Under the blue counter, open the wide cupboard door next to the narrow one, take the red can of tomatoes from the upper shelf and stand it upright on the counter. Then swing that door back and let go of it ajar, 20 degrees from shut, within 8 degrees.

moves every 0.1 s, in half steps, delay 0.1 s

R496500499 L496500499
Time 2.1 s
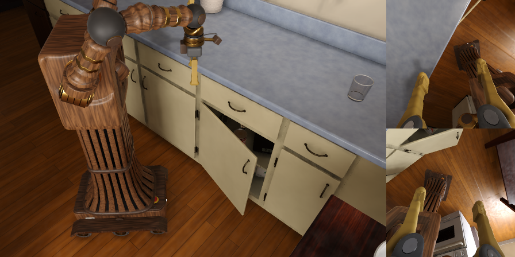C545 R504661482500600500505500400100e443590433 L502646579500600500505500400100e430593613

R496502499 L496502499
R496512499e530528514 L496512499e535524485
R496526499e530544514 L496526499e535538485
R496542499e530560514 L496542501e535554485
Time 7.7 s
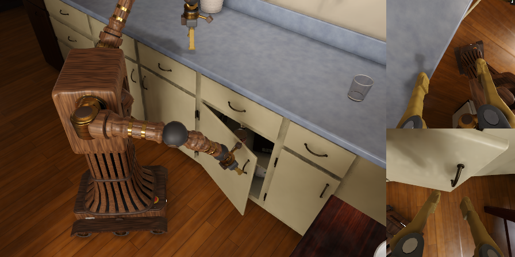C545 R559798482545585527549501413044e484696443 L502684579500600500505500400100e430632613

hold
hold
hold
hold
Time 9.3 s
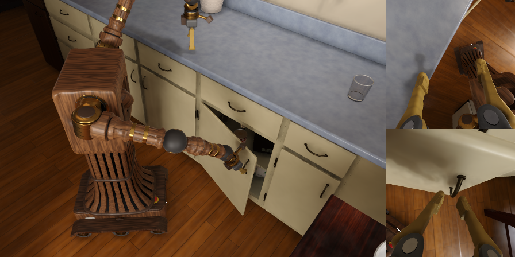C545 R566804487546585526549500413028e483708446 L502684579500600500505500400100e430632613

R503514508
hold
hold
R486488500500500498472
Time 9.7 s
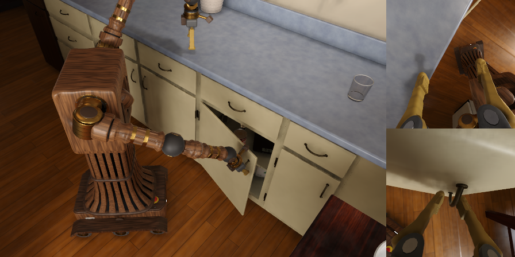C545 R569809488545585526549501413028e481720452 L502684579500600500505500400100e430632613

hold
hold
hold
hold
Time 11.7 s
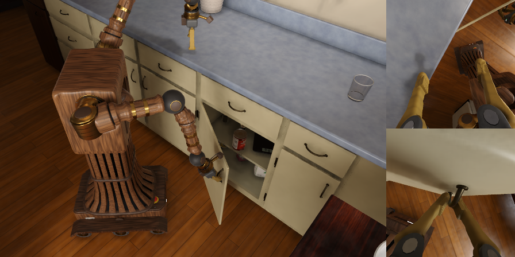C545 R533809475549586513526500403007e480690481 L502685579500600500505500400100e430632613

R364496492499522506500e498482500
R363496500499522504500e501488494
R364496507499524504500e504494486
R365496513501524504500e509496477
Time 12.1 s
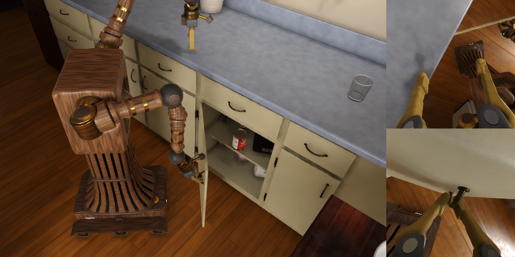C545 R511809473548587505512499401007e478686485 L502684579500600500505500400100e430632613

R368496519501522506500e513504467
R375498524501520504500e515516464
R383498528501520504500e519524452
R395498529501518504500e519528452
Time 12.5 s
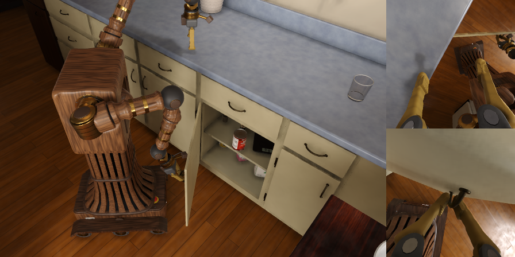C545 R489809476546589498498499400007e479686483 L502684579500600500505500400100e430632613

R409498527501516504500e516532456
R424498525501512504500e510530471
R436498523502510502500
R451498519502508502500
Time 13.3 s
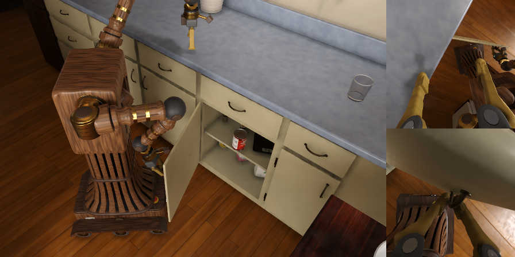C545 R469809483543590493485500401007e482696477 L502684579500600500505500400100e430632613

Re501494492
hold
hold
Le537520497
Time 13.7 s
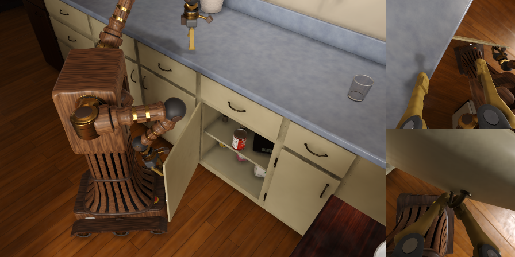C545 R469809483543590493485500401007e482696476 L502684579500600500505500400100e430632613

Le545532511
Le550542519
Le552546520
R496496501500500500521 L501504490501498496500e549538507
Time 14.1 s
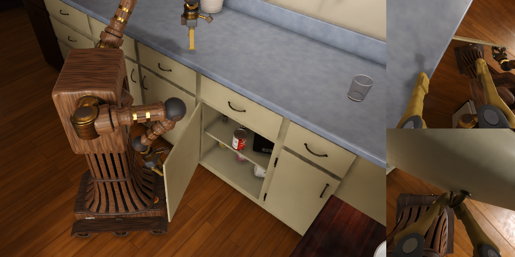C545 R469809483543590493485500401007e482696476 L502684579500600500505500400100e432635616

L510512473501496490500e546524488
L521522451505492482500e545508468
R496500497 L532532430505490477500
R492502499502500502500 L543540413508486471500
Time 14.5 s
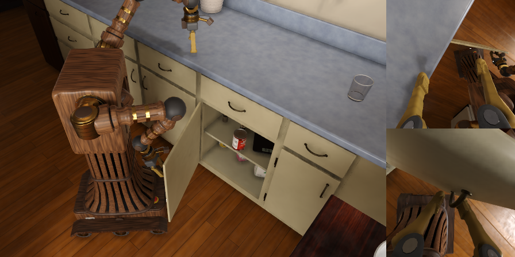C545 R469808484543590493485500401028e482696476 L505687574506600502508501400100e436639617

R484506500501500508500 L551548400507484467500
R471510504502500514500 L554554395507482463500
R459514506503500521500 L558560393508482461500e561498398
R454514493504500525500 L559568399508482461500e566506390
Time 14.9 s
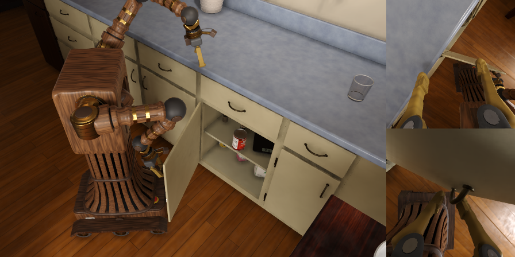C545 R466809484539592494485500401028e482696476 L514695557524597508518504402100e441635606

R456512469504498525500 L562578406508484461500e569516385
R471504435503496521500 L563586416507484463500e568524378
R491494406501494510500 L563592424507484463500e569538375
R509484384500492502500 L564596436507484465500e566550376
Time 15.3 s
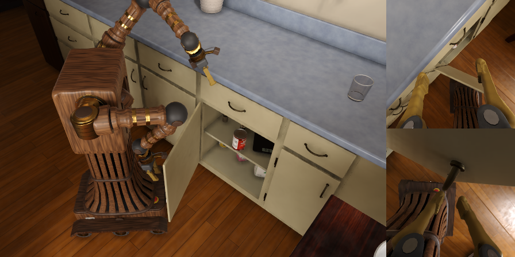C545 R460811478526596497486500401028e483696470 L524709542543589516529504404100e448634588

R518480375498492498500 L561600444507486467500e566564380
R519480371499492496500 L557596456506488471500e567576401
R521480372499492496500 L547586466506490475500e562582420
R520482374499492496540 L540570477505492480500
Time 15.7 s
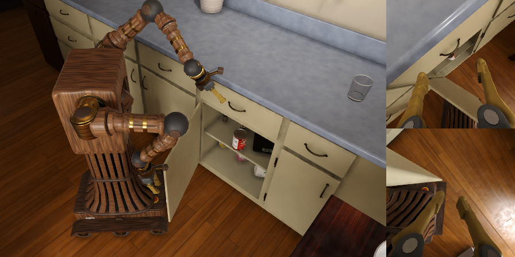C545 R463808457527596498491500400028e484692451 L535726533556579524538502407100e456640568

R520482378499492496540 L529554484504494484500
R518482387499492496540 L518536490502496488500
R514484401499492496540 L509518495
R512486419501494496533
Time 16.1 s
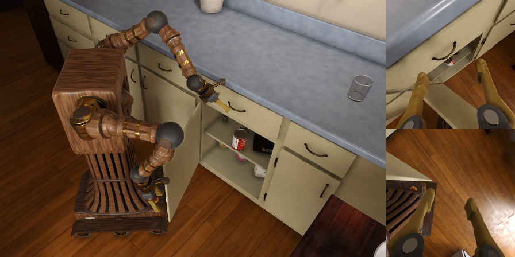C545 R467805437530596499496500400078e480685431 L540735530562573528541500409100e461648559

R509490439
R506494458498498498500 L496498501
R501496478
L496498501
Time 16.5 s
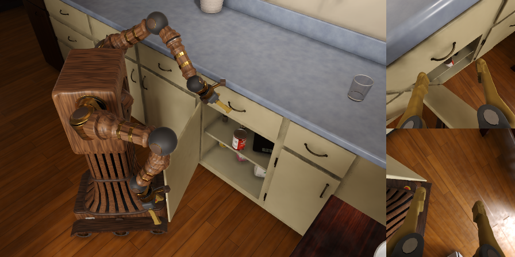C545 R468804427531595500498500400100e475681421 L541735530562573528541500409100e461649558

R498498498500500500500
hold
hold
hold
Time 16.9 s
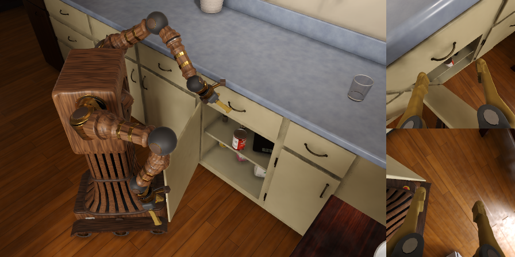C545 R469803426531595500499500400100e475680420 L541735530562573528541500409100e461649558

hold
hold
R498502500 L494496501
hold
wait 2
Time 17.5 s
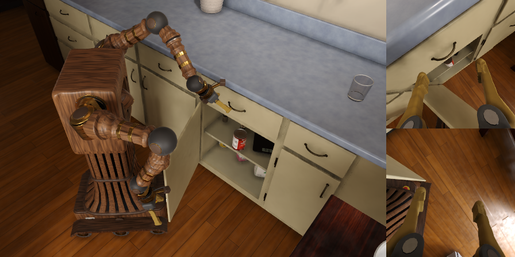C545 R469804426531595500498500400100e475681420 L540735530562573528541500409100e461648558

hold
R496502499 L496502499
R496508499e506510511 L496508499e520536503
R496520499e505522511 L496522499e520548503
R498534500e505534511 L496534499e520562505
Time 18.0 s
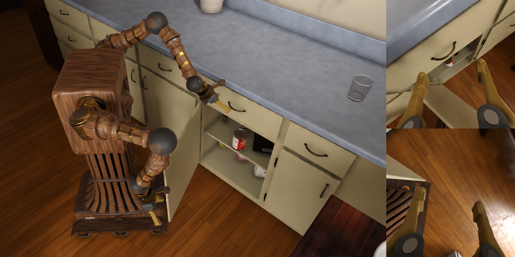C545 R469805426531595500498500400100e475681420 L540736530562573528541500409100e461649558

R498548500e505548511 L496548501e518572501
R498560500e506560511 L496558499e520580499
R498562500e507562509 L496560499e519582497
R498556500e505558509 L496556499e518580501
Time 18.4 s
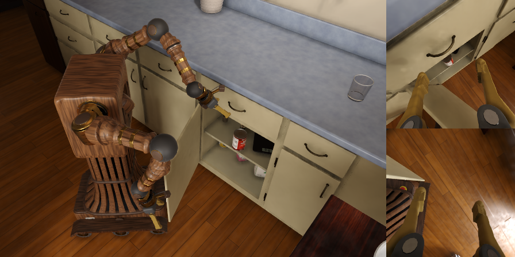C545 R469813426531595500498500400100e476689421 L540745530562573528541500409100e461656558

R498552500e505552509 L496552501e516578500
R498550500e505552509 L496550501e516578502
R498552500e505554509 L496552501e516578502
R498554500e505554509 L496552499e518578503
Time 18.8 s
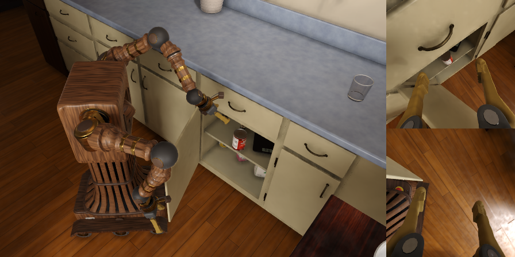C545 R469823426531595500498500400100e476699421 L540754530562573528541500409100e462665558

R498552500e505552509 L496550499e518576503
R498552500e505552509 L498550500e518576501
R498548500e503550508 L498548500e516574500
R498550500e503550508 L496550501e516574500
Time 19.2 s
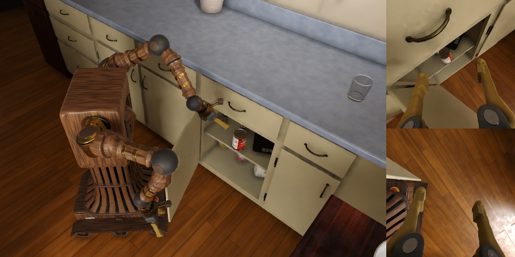C545 R469832426531595500498500400100e476708421 L540763530562573528541500409100e462675558

R498548500e503550508 L496550501e516574500
R496550499e503550508 L496548501e516574500
R498550500e503552508 L498550500e516574500
R498550500e505552509 L496548499e516574500
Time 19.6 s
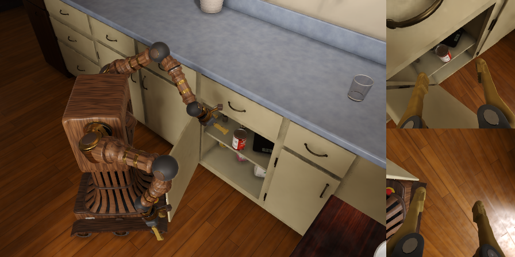C545 R469840426531595500498500400100e476716421 L540772530562573528541500409100e462683558

R498546500e503548508 L496546499e516572502
R498548500e503550508 L496546501e516572502
R498544500e503546508 L498544502e514572502
R498538500e501538508 L498538500e512568504
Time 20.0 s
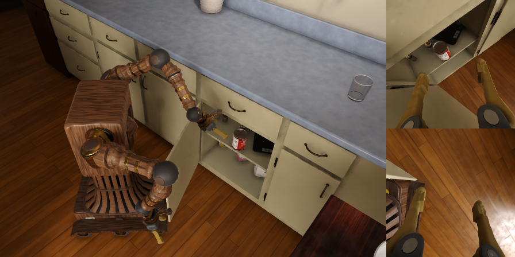C545 R469849426531595500498500400100e476725421 L540780530562573528541500409100e462692558

R498524500e501524508 L498524500e512554504
hold
hold
hold
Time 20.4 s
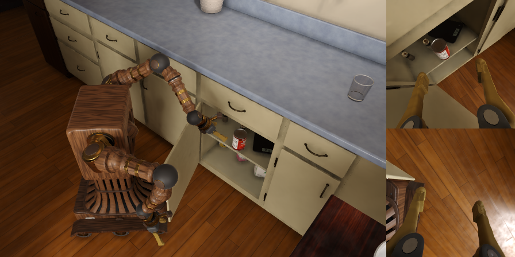C545 R469853426531595500498500400100e475730421 L540784530562573528541500409100e461698559

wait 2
L506516513
L518534529
L532556547
L542570559
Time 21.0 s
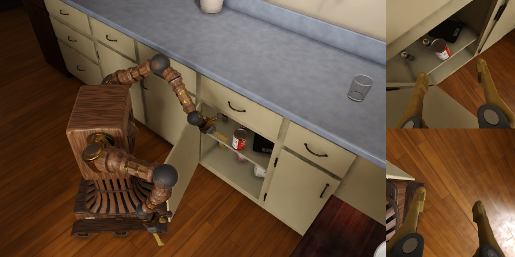C545 R469853426531595500498500400100e475730421 L542787531562573528541500409100e462699559

L551582568e554588530
L558592577
L561596580
L566596576502502500500
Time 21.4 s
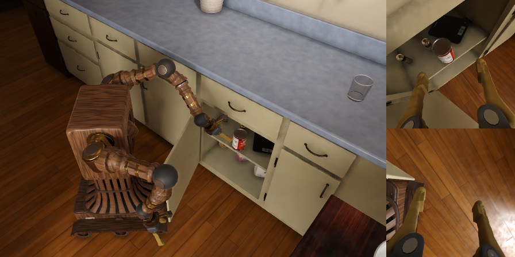C545 R469853426531595500498500400100e475730421 L550800542562573528541500409100e469709563

L571592569
L574586559
L570572546
L561558537
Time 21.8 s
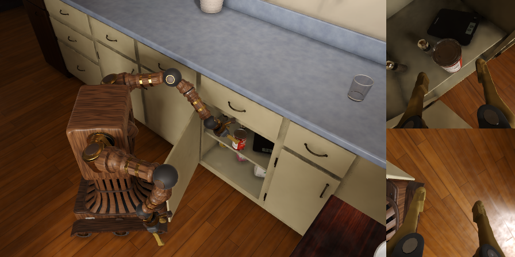C545 R469853426531595500498500400100e475730421 L563816554562573528541501409100e476726567

L547542527
L531530521
L514514512
hold
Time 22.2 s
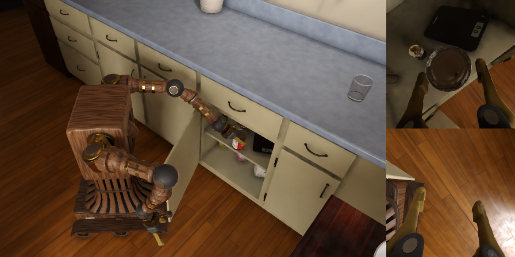C545 R469853426531595500498500400100e475730421 L573825559562573528541501409100e478742568

hold
L492496499
L492496499
L492496499500500500500
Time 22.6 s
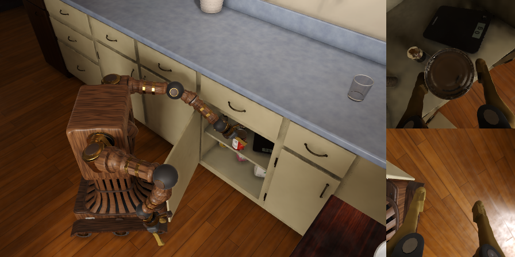C545 R469853426531595500498500400100e475730421 L574826560562573528541501409100e478745568

hold
hold
hold
L490496501500500500460
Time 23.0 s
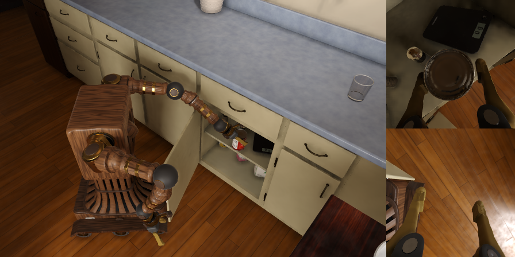C545 R469853426531595500498500400100e475730421 L575826560562573528541501409100e478745567

L490496501500500500460
L490496501500500500460
L490496499500500498460
L490496499500500498490
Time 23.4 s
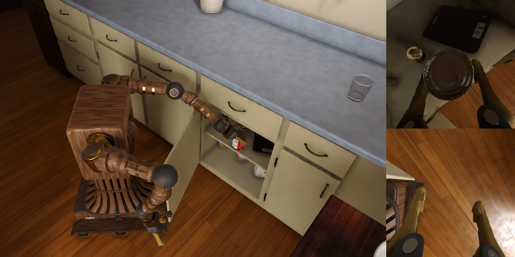C545 R469853426531595500498500400100e475730421 L575826560562574528541501409083e478745567

L490496499500500500490
L490494499500500500490
L484484498
L477474493
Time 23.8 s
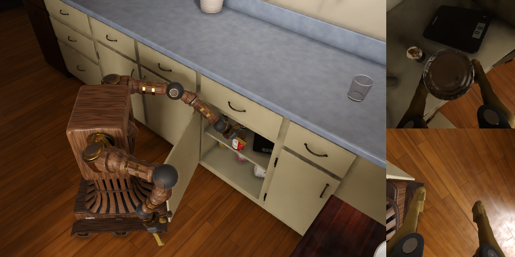C545 R469853426531595500498500400100e475730421 L575826560562573528541501409082e478745567

L468458483e497474506
L457444474
L445436460
L434428450500500498500
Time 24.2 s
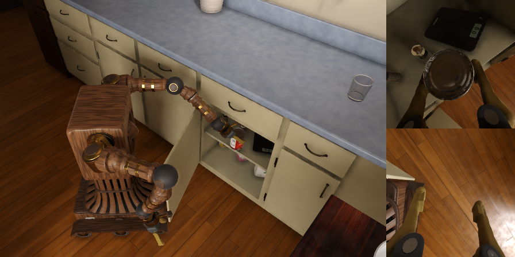C545 R469853426531595500498500400100e475730421 L570821557562574528541501409082e478737568

L426422439
L422418436
L423414434e477434478
L424412437
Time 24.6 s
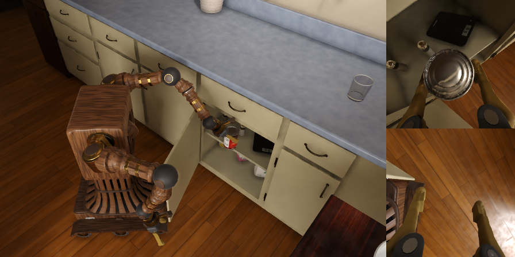C545 R469853426531595500498500400100e475730421 L558809547562573528541500409082e474720564

L428408439
L430408439
L435414444
L442424451
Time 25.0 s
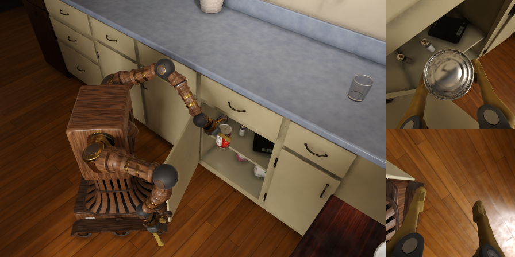C545 R469853426531595500498500400100e475730421 L547794537562573528541501409082e467706561

L453436461e487478494
L462448468
L477466480
L487482490
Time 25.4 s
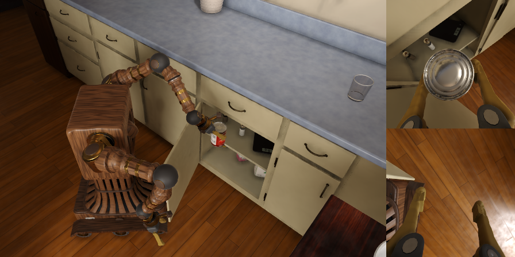C545 R469853426531595500499500400100e475730421 L539784530562573528541501409082e461698559

hold
hold
L492472499
L486448498
L480418499
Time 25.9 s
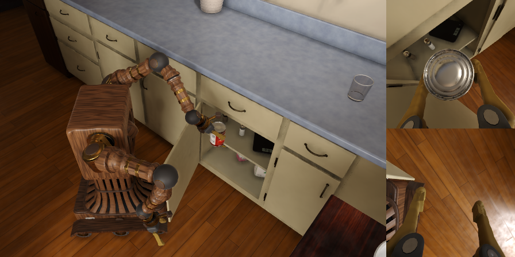C545 R469853426531595500498500400100e475730421 L538783530562573528541501409082e460696559

L476400501
L475380503498502500500e474466537
L473368504e472464542
L472360510500504500500e471466546
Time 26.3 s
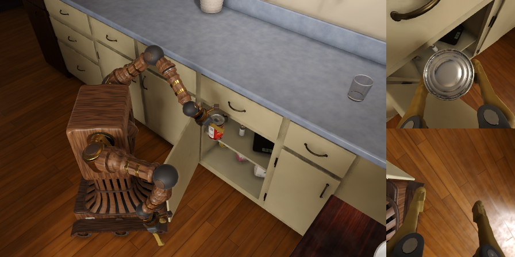C545 R469853426531595500498500400100e475730421 L535768529562573528540501409082e454688562

L474358514500504500500e470468542
L475358517500506498500e472474542
L475358519500506498500e474478541
L475358519500508498500
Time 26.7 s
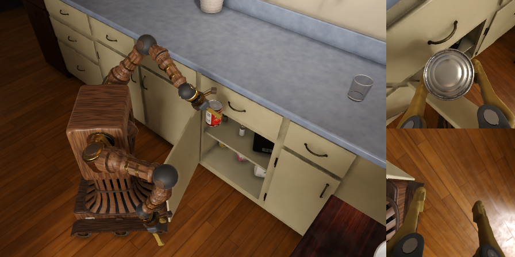C545 R469853426531595500498500400100e475730421 L531745531563573526538500408082e445680570

L475358519500508500500
L475358519500508500500
L477358521500506500500e490494517
L477358521500506498500e496498512
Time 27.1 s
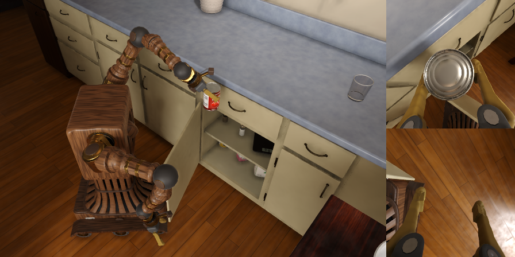C545 R469853426531595500498500400100e475730421 L528721535564573523534501406082e438675577

L480362525500506498500
L492370541500506498500
L506384559500506500500
L532414585
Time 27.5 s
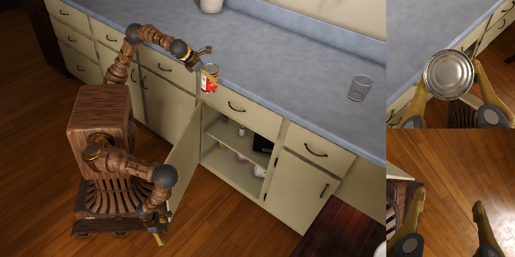C545 R469853426531595500498500400100e475730421 L525698539565573521530501405082e433672579

L550448602500504498500
L567480611500502498500e562540531
L573500614e568548532
L574510614
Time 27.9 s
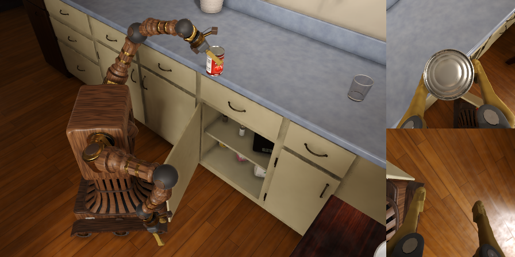C545 R469853426531595500498500400100e475730421 L533687554565573519527501404082e436674584

L573514614
L569514611
L562516602
L549528580
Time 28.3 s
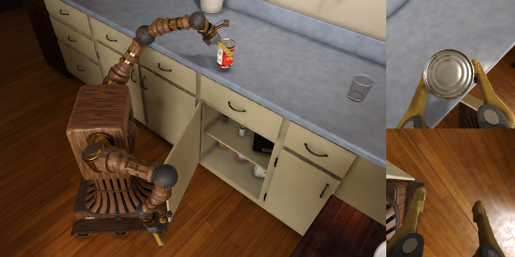C545 R469853426531595500498500400100e475730421 L546689574565574519527500404082e444680590

L534538557
L516542531
L504536513
L496522501
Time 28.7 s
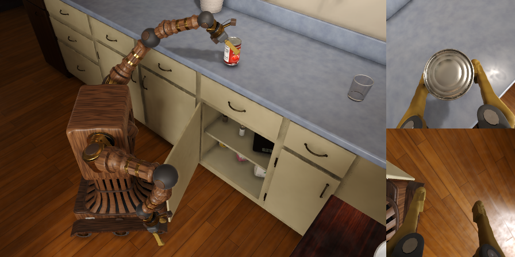C545 R469853426531595500498500400100e475730421 L554695586565573519527500404082e449685593

hold
hold
hold
L494498501
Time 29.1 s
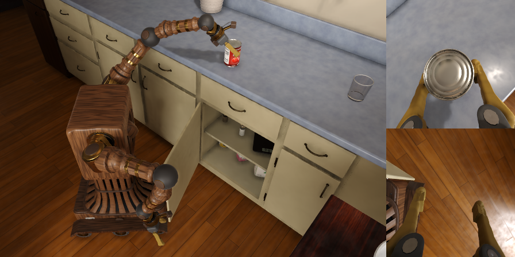C545 R469853426531595500498500400100e475730421 L555698586565573519528501404082e448685595

hold
L494498501500500500500
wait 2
L492498499500500500518
L492500499
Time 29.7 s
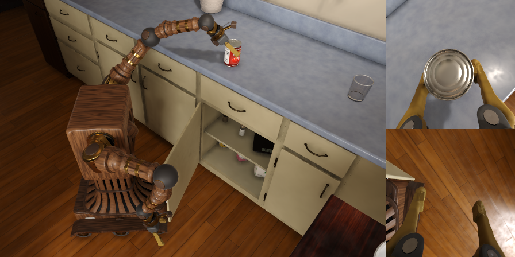C545 R469853426531595500498500400100e475730421 L555698586565573519528501404082e448685595

hold
L494504499
hold
hold
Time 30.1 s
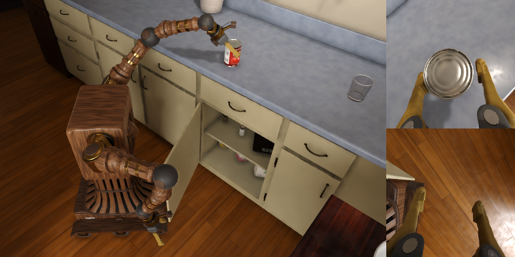C545 R469853426531595500498500400100e475730421 L555698586565573519527501404100e448685595

hold
L479498495
L459496488498500500500
L432490480
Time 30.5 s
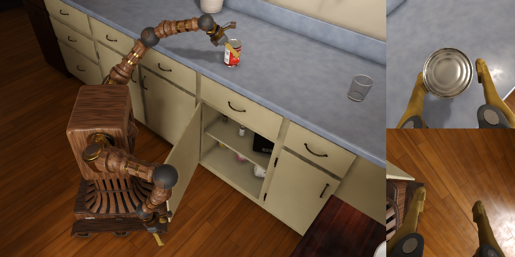C545 R469853426531595500498500400100e475730421 L554698585565573519527501404100e448685595

L413488471498502502500
L397490455499502506500
L388496439498504512460e464480509
L386506423498506514460e472484500
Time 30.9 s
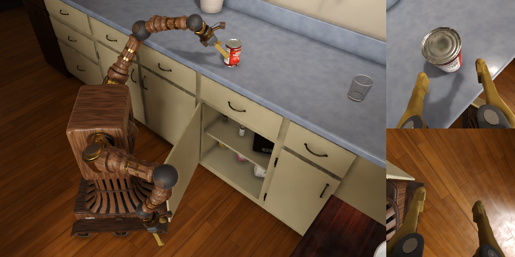C545 R469853426531595500498500400100e475730421 L539696580565574518527500404100e437679601

L387512413497508518460e481486493
L388516409495508518460e484486484
L388518405495508520460e487486480
L390528407495508518460e491490480
